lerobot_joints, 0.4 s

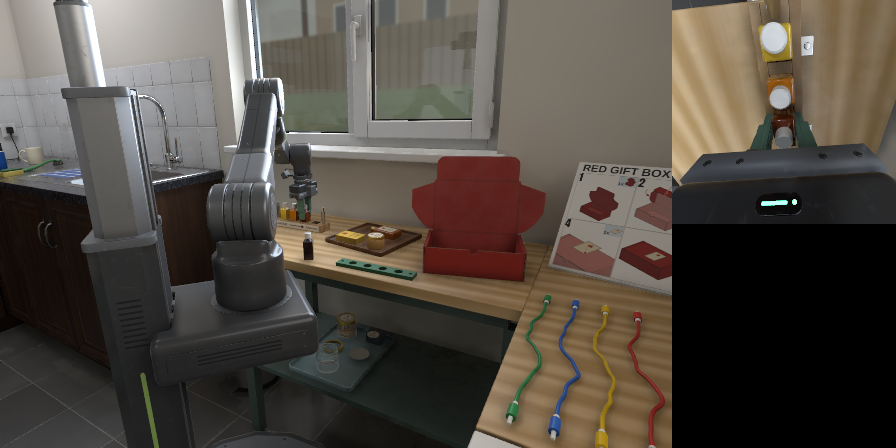R joints -73 66 47 0 67 -57, 327 634 810, 0 0 -100, 77 64 0, 28. Torso joints 423. Base. Camera -2 -811 1208, 28 92 -28, 95 -30 -3
{"j1.pos": -72.6, "j2.pos": 66.0, "j3.pos": 47.4, "j4.pos": -0.1, "j5.pos": 66.6, "j6.pos": -57.4, "grip.pos": 26, "t1.pos": 423.2, "forward.pos": 0.0, "left.pos": 0.0, "turn_left.pos": 0.0}

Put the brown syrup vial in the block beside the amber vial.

{"j1.pos": -72.6, "j2.pos": 66.1, "j3.pos": 47.2, "j4.pos": -0.1, "j5.pos": 66.8, "j6.pos": -57.4, "grip.pos": 55, "t1.pos": 423.3, "forward.pos": 0.0, "left.pos": -0.1, "turn_left.pos": 0.0}
